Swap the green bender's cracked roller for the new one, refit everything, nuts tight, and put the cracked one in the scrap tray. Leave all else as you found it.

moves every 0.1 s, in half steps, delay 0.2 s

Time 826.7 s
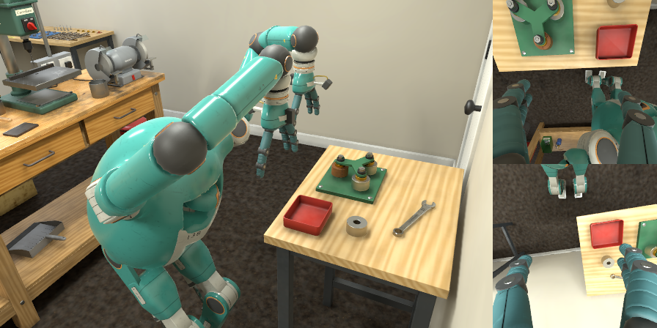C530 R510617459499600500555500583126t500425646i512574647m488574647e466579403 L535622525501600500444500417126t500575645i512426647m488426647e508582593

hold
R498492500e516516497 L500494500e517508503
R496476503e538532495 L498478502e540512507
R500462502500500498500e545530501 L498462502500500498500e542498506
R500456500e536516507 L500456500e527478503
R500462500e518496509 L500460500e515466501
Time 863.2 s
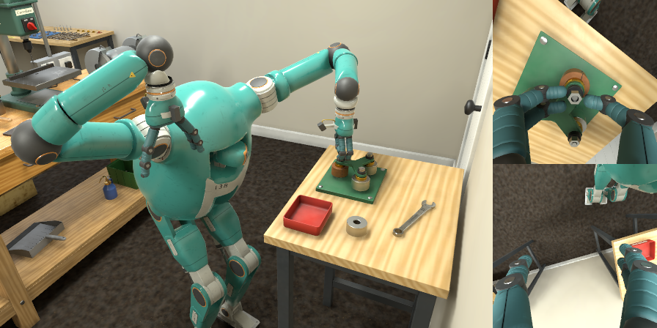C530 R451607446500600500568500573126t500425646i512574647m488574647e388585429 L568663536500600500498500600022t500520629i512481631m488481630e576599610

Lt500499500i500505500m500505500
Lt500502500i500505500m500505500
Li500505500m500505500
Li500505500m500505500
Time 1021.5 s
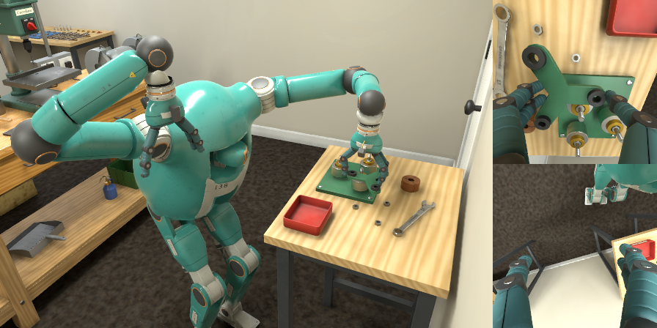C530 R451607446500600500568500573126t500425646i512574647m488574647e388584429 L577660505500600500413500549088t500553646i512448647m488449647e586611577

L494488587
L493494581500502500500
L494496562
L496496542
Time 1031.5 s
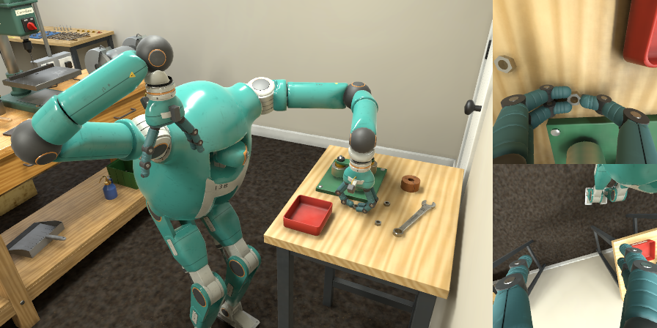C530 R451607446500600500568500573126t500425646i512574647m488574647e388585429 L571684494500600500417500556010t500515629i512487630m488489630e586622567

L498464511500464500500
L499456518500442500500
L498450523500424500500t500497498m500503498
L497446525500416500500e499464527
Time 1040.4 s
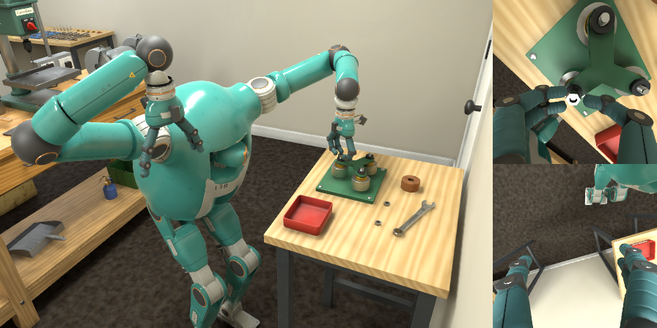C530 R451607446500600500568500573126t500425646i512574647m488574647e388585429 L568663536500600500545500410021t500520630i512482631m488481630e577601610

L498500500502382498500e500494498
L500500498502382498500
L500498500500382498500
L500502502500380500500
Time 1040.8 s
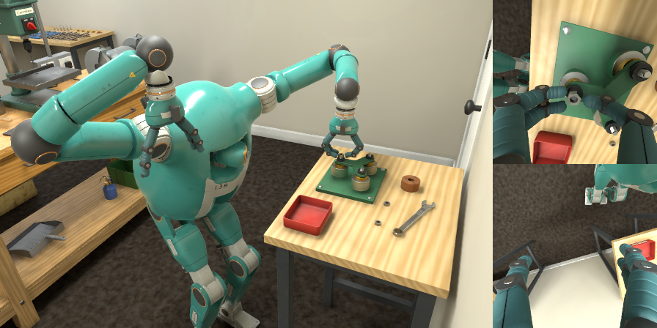C530 R451607446500600500568500573126t500425646i512574647m488574647e388585429 L568662536500600500598500478021t500520630i512482631m488481630e577601610

L500500500500380500500
L500500500502382500500
L498500500502390498500e498490498
L498500500500430498500
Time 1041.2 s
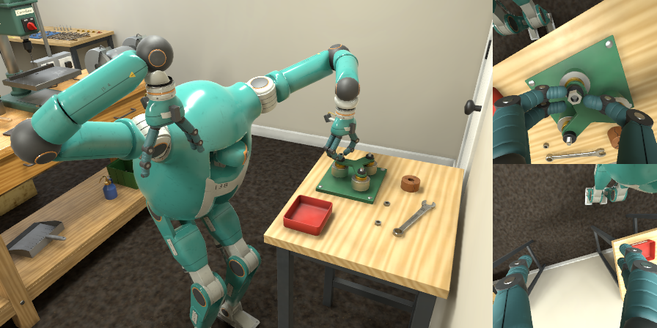C530 R451607446500600500568500573126t500425646i512574647m488574647e388584429 L568663536500600500578500562021t500520630i512482631m488481630e577601610

L500498500
L500500500500496500500
hold
hold
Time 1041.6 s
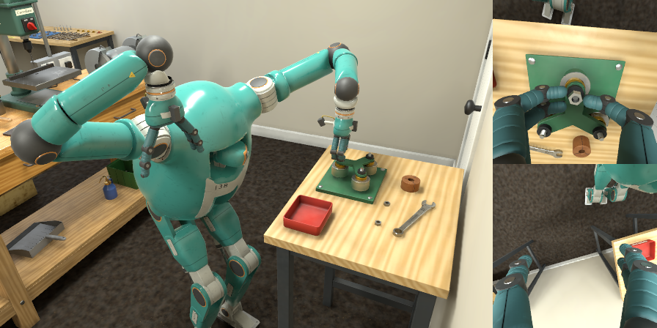C530 R451607446500600500568500573126t500425646i512574647m488574647e388585429 L568662536500600500546500589021t500520630i512482631m488481630e576599610

Lt500495500i500504500m500504501
Li500505500
Lt500495500i500505500m500505500
Lt500501500i500505500m500505500
Li500505500m500505500
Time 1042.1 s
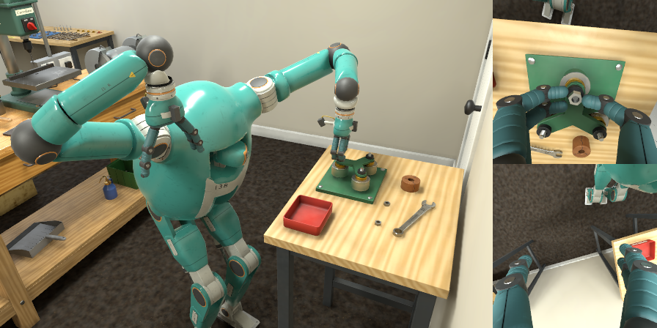C530 R451607446500600500568500573126t500425646i512574647m488574647e388585429 L568663536500600500546500589016t500517630i512484631m488484631e576599610

Li500505500m500505500
Li500505500m500505500
Lt500499500i500501500m500501500
Lt500496498i500502498m500501498
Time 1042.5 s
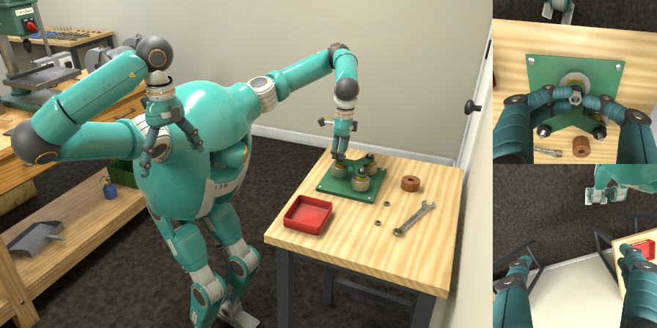C530 R451607446500600500568500573126t500425646i512574647m488574647e388585429 L568663536500600500546500589012t500518630i512490631m488489631e576599610

Lt500493496i500503497m500503497
L502500500500508500500t500492496i500505497m500505497
L502500500500550502500
L502498500500594502500i500507497m500506497
L502500500498614502500
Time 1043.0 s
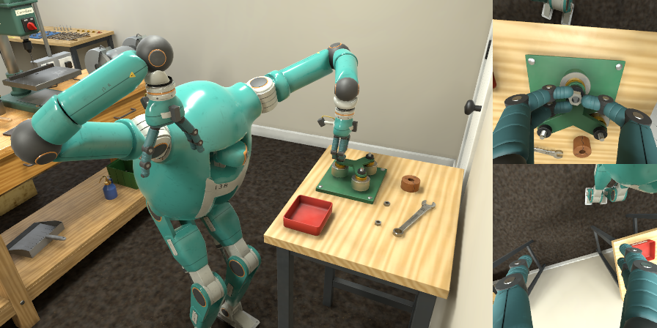C530 R451607446500600500568500573126t500425646i512574647m488574647e388585429 L568663536500600500548500587010t500517629i512490631m488489631e576599610

L502500500498620500500i500507496m500507496
L502500500498620500500
L504500497500620500500
L504500497500620502500e502498498
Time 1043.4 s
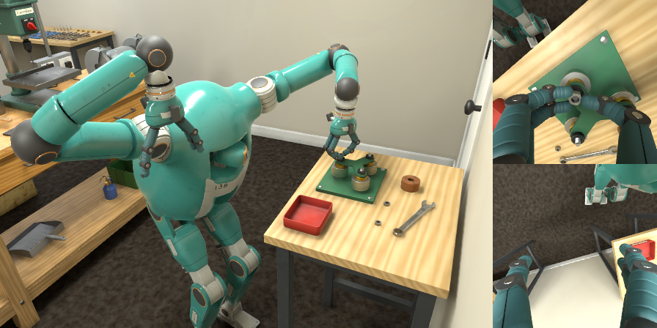C530 R451607446500600500568500573126t500425646i512574647m488574647e388585429 L568663536500600500596500529010t500516629i512490631m488489631e577600610

L504498497498620502500
L504498497498620500500
L502500498498620500500
L502500498498620502500
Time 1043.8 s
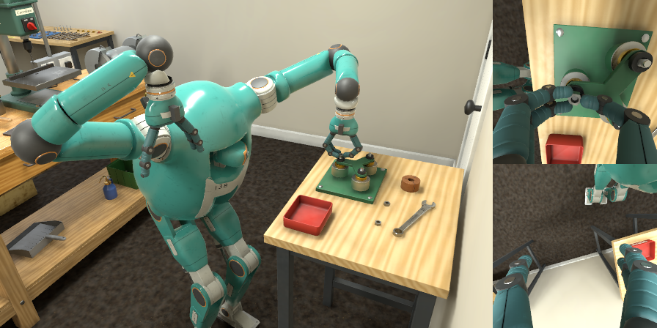C530 R451607446500600500568500573126t500425646i512574647m488574647e388585429 L568663536499600500583501444009t500516629i512489631m488490631e577601610

L501500496498620502500
L501498496498620500500e500498500
L501498496498620500500t500495499i500508496
L501498496498620502500
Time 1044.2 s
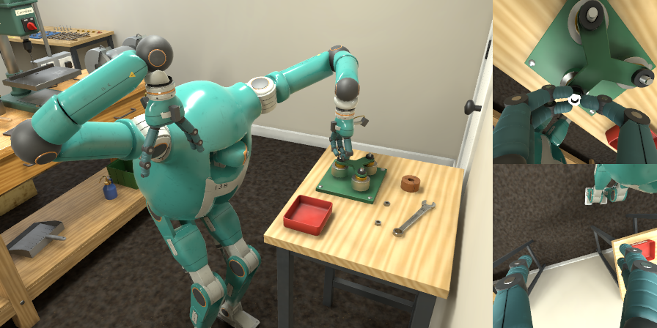C530 R451607446500600500568500573126t500425646i512574647m488574647e388585429 L568663536500600500508500400009t500516629i512489631m488489631e577602610

L501498496498620502500
L501500496498620502500
L501500496498620502500e500496498
L499500496500620502500
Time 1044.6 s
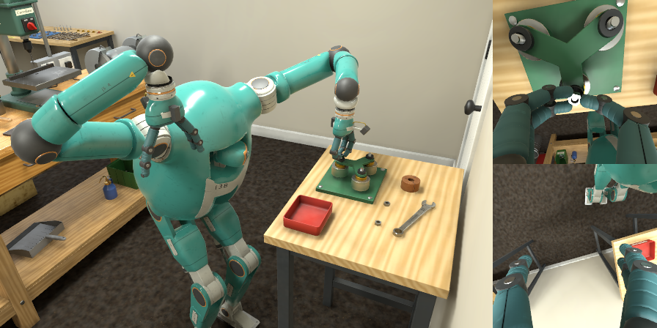C530 R451607447500600500568500573126t500425646i512574647m488574647e388585429 L568663536500600500428500431009t500516630i512490631m488489631e577602610

L500498498500620500500
L500498498498620502500
L500498498498620502500
L500498498500620502500
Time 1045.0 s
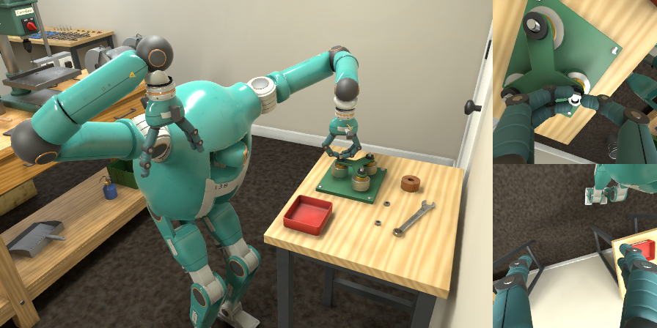C530 R451607446499600500568500573126t500425646i512574647m488574647e388585429 L568663536500600500401500512009t500516630i512491631m488490631e577602610

L500500498500620502500e502498498
L500500498498620502500
L500498500498610500500
L502498500500570500500
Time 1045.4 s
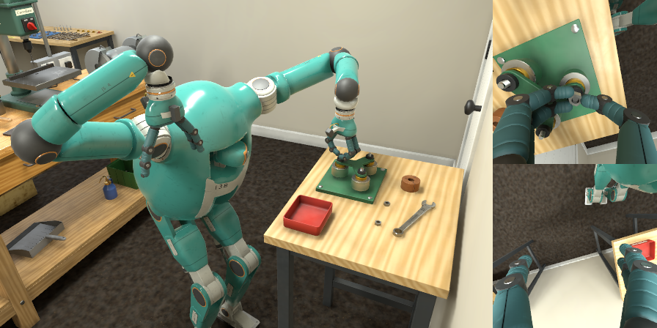C530 R451607446500600500568500573126t500425646i512574647m488574647e388584429 L568663536500600500448500585009t500516630i512491631m488490631e577603610

hold
hold
hold
L502498500500496500500t500497498i500503498m500503498
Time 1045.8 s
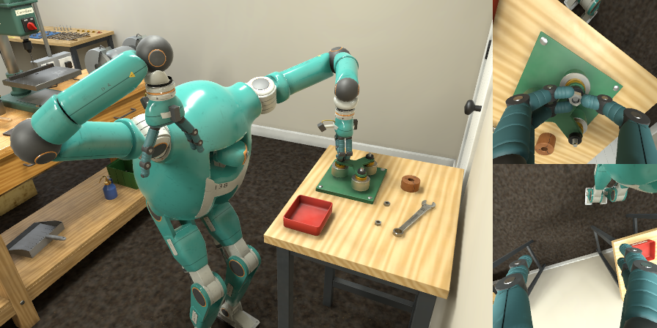C530 R451607446500600500568500573126t500425646i512574647m488574647e388584429 L568663536500600500499500600009t500516630i512491631m488490631e577603610

L502498500500484500500t500501500i500501500m500501500
L502500500500444498500t500502500i500498500m500498500
L500500500502404498500t500503500i500497500m500497500
L500500500502386500500t500503500i500495500m500496500
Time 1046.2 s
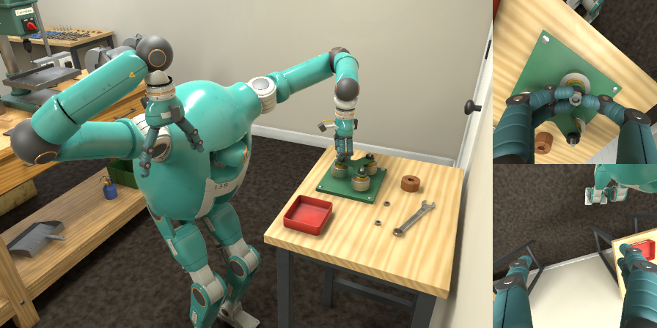C530 R451607446500600500568500573126t500425646i512574647m488574647e388584429 L568663536500600500489500599010t500518630i512491631m488490632e577603610

L500500500500382500500t500505500i500491500m500492500e496490501
L500500500500382498500t500503499m500494499
L500500500502382498500t500500499i500495500
L500500500502382498500t500497500
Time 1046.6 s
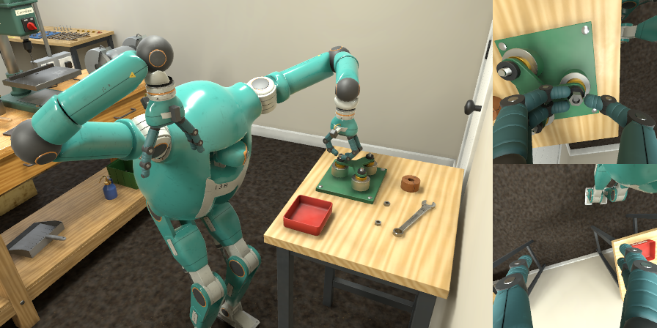C530 R451607446499600500568500573126t500425646i512574647m488574647e388585429 L568663536500600500418500558020t500522630i512484631m488484631e577602610

L500500500500382498500t500497500
L500500500500382498500
L500500500502380498500
L500500500502382500500e500494498
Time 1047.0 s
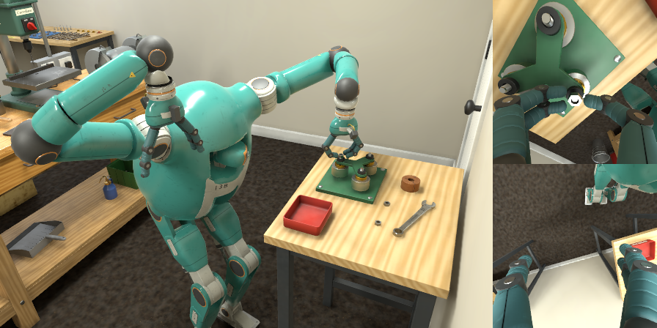C530 R451607446500600500568500573126t500425646i512574647m488574647e388585429 L568663536500600500404500473021t500520630i512481631m488482631e577602610

L502500500500382498500
L502500500500382498500
L500502500500382498500
L500500500502382498500
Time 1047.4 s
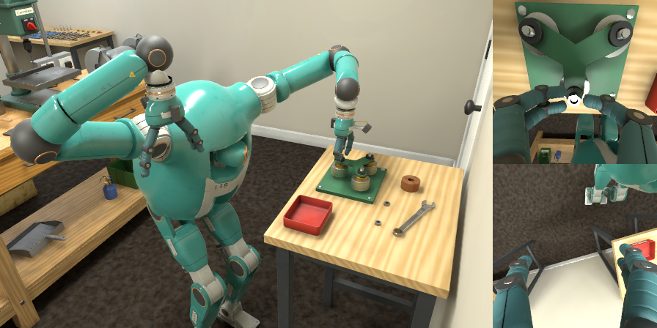C530 R451607446500600500568500573126t500425646i512574647m488574647e388584429 L568663536500600500460500409021t500519630i512481631m488482631e577601610

L500500500502382500500
L500500500500382500500e498494498
L500500500500382498500
L498498500502382498500
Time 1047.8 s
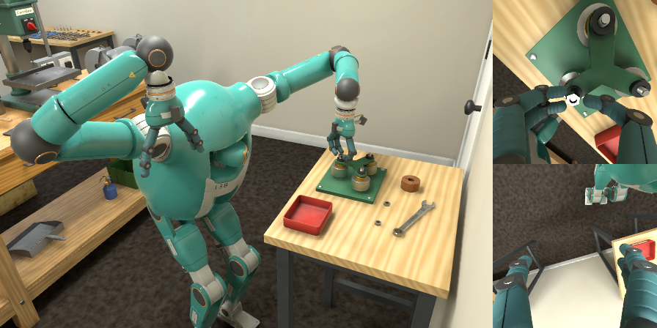C530 R451607446500600500568500573126t500425646i512574647m488574647e388584429 L568663536500600500545500411021t500519630i512481631m488482631e577602610

L500500500502382498500
L500500500500380498500
L500500502500380498500e496492501
L500500502500382500500
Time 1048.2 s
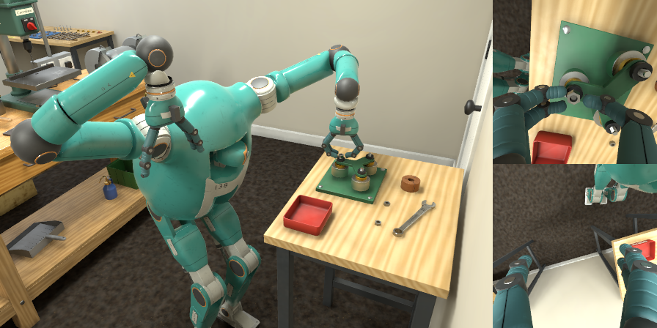C530 R451607446500600500568500573126t500425646i512574647m488574647e388584429 L568663536500600500598500478021t500519630i512481631m488482631e577601610

L500500500500382500500
L500500500502382500500
L500500500502390498500
L500500498500432498500
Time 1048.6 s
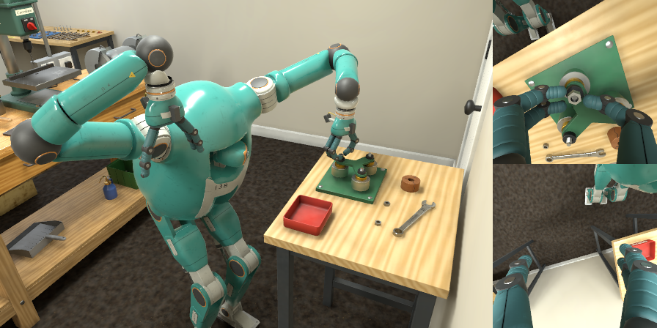C530 R451607446500600500568500573126t500425646i512574647m488574647e388585429 L568663536500600500578500562021t500519630i512481631m488482631e577600611

L498500500500476500500
hold
L500500500500500500500
hold
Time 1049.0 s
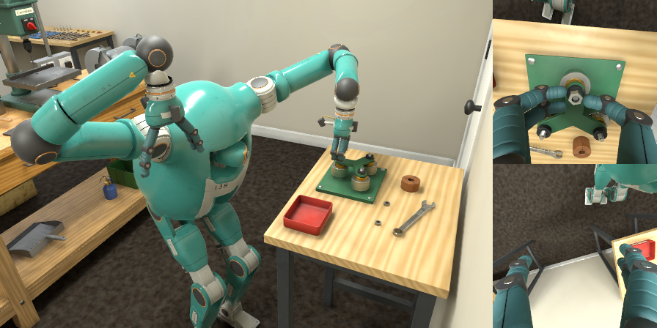C530 R451607446500600500568500573126t500425646i512574647m488574647e388585429 L568663536500600500546500589021t500519630i512481631m488482631e577600610

Lt500496500i500505500m500504500
Lt500495500m500505500
Li500505500m500505500
Lt500502500i500506500m500505500
Li500505500m500505500
Li500506499m500505500
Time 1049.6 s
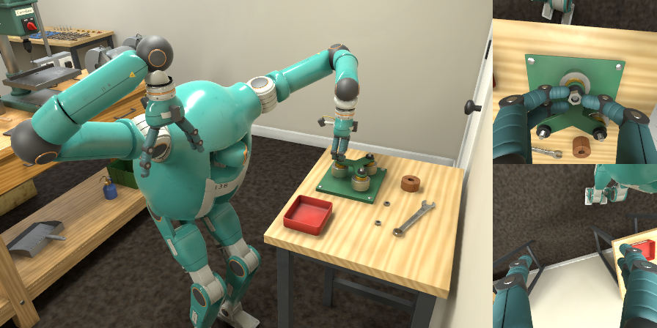C530 R451607446500600500568500573126t500425646i512574647m488574647e388585429 L568663536500600500546500589014t500516630i512485631m488486631e577600610

Li500500499m500505500
Lm500505500
Lt500498499i500501499m500502500
Lt500495499i500504499m500501499
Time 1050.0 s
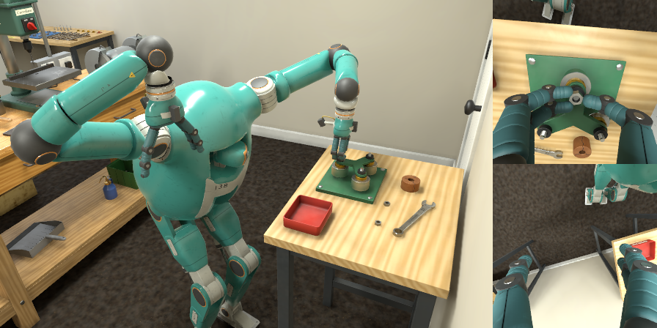C530 R451607446500600500568500573126t500425646i512574647m488574647e388585429 L568663536500600500547500588012t500519630i512489631m488491631e577600610

Lt500493497i500506498m500503497
Lm500504497
L500500502500508500500t500496498
L500500500500548500500
L500500500500592502500t500496498i500506497e500496500
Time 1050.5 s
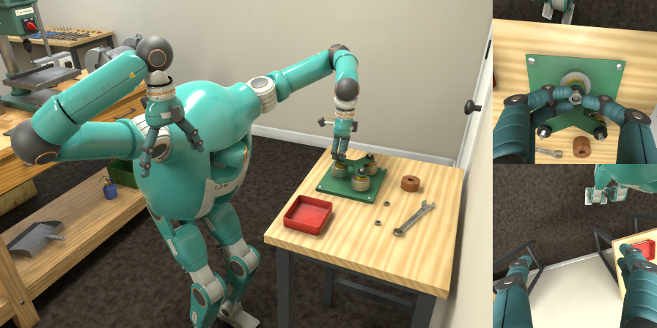C530 R451607446500600500568500573126t500425646i512574647m488574647e388585429 L568663536500600500547500588009t500517629i512489631m488492631e577600610

L500500502500614502500m500503498
L502500502498618500500
L502500502498620500500t500495498i500507496
L504500501500620502500i500508496m500504498
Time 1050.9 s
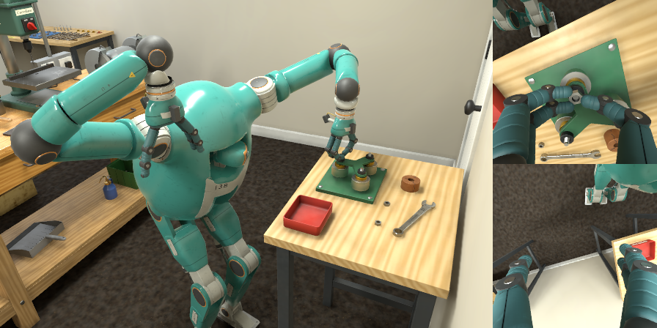C530 R451607446500600500568500573126t500425646i512574647m488574647e388585429 L568663536500600500587500549009t500517629i512489631m488492631e577600610

L504502499500620502500t500495497
L504502499498618500500i500509495m500505497e498496500
L504502499498618500500
L506500499498620500500
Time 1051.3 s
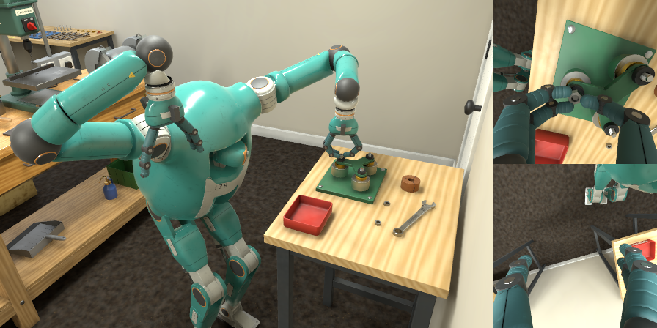C530 R451607446500600500568500573126t500425646i512574647m488574647e388585429 L568663536499600501593501463009t500516629i512488631m488492631e577601610

L506500497498620502500
L506500497498618502500
L505500495498618500500
L505500495498618500500
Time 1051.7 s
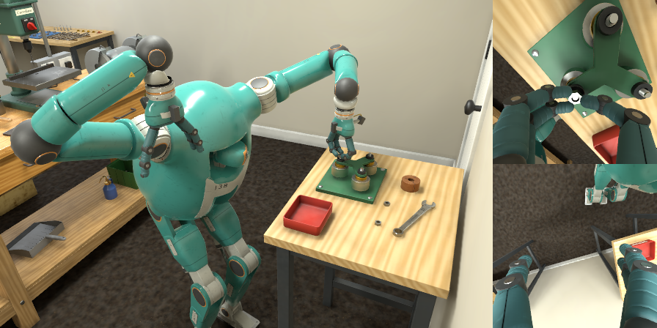C530 R450607446500600500568500573126t500425646i512574647m488574647e388585429 L567663536500600500529501404009t500516629i512488631m488492631e577601610

L503500495498620500500e500498500
L503500493498620502500
L503500493498618502500
L501500494498618502500
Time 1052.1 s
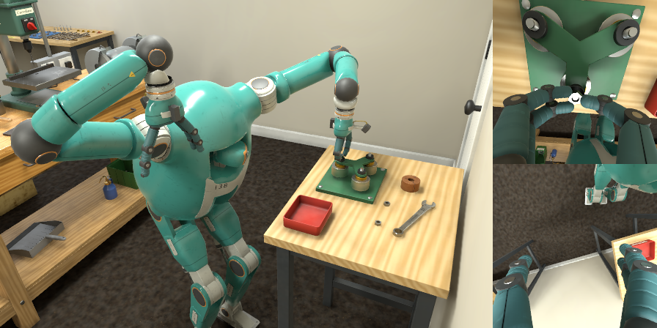C530 R451607447500600500568500573126t500425646i512574647m488574647e388585429 L568663536500600501444501417009t500516629i512488631m488492631e577602610

L501500494498620502500
L499500494498620502500e500496498
L499500494498618502500
L499500494498620502500t500495498i500509495m500504498
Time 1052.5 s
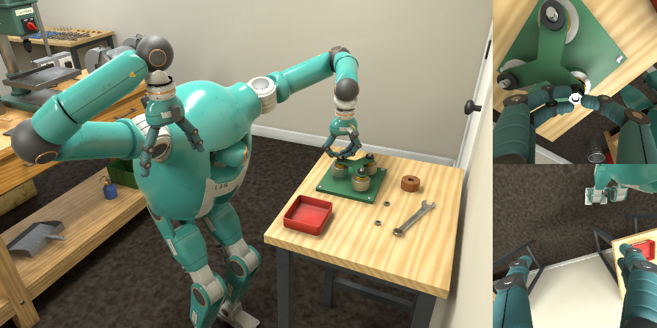C530 R451607447500600500568500573126t500425646i512574647m488574647e388585429 L568663536500600501400500491009t500516629i512488631m488492631e577603610

L497500494498620502500
L497500496498620502500
L498500498498620502500
L498500498500610502500
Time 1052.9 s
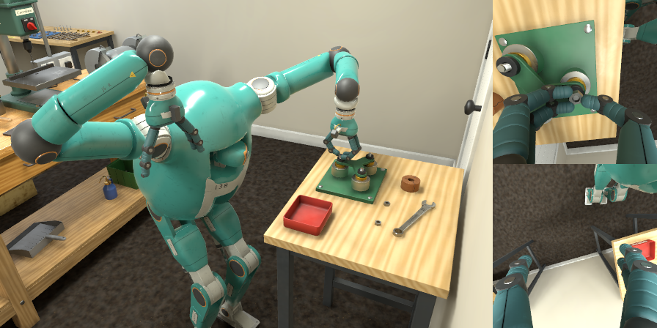C530 R451607446499600500568500573126t500425646i512574647m488574647e388585429 L568663536500600500430500572009t500517629i512489631m488492631e577603610

L498500498500568502500e501498496
L498500500500526500500
hold
Lt500495498i500508495m500502499
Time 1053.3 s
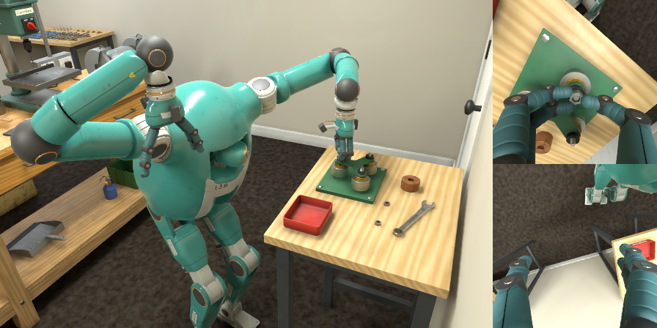C530 R451607446500600500568500573126t500425646i512574647m488574647e388584429 L568663536500600500496500600009t500517629i512489631m488493630e578603610

Lt500496498i500506496
L498500500500496500500t500499500i500502499m500501500
L498500500500484500500t500501500i500499500m500499500
L498500500500444500500t500502500i500498500m500498500
L498502500500404500500t500503500i500496500m500496500
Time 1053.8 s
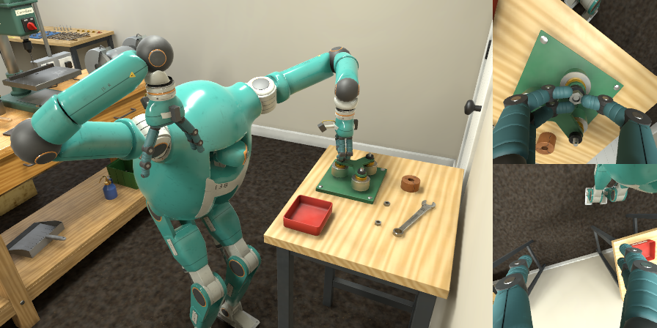C530 R451607446499600500568500573126t500425646i512574647m488574647e388584429 L568663536500600500498500600009t500517629i512489631m488492631e577603610

L498502500502384500500t500504500i500495500m500496500
L500500500502382498500t500505500i500494500m500490500
L500500500502382498500t500501500m500490499e498490498
L500500498500382498500t500498500m500493499
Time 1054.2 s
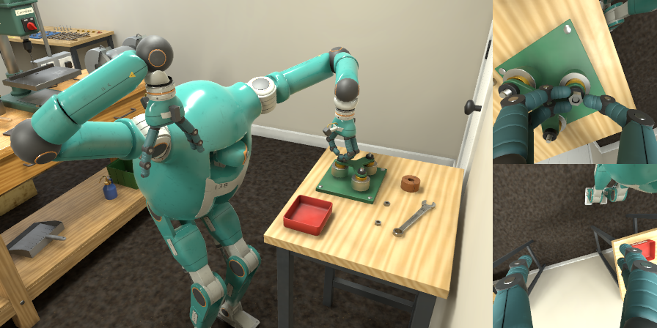C530 R451607446500600500568500573126t500425646i512574647m488574647e388584429 L568663536500600500441500581016t500520630i512486631m488488631e578603610

L502498498500382498500m500499500
L502500500500382498500
L500500500500382498500
L500500500500382498500
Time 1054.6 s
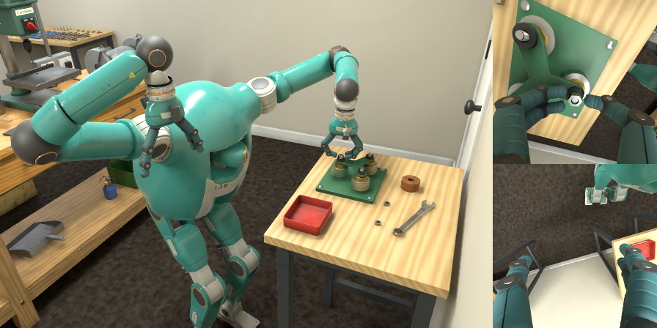C530 R451607446500600500568500573126t500425646i512574647m488574647e388585429 L568663535500600500400500506023t500521630i512481631m488480630e577602610

L500500500502382500500
L500500500502382500500e500494498
L500500500500382498500
L502500500500382498500
